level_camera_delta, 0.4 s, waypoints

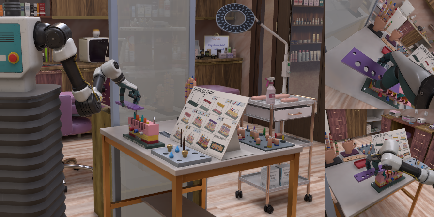R -175 419 2304, 2 100 1, 86 -2 51, 51, tips 15 13 124, 24 79 125, 6 79 125, -10 43 56, -22 42 51. Base. Camera 588, 0 19 98, 100 0 0

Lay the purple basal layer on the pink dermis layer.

R507505504500500501485t501517498i499491499m500490498r500500500l501499501 B532449409
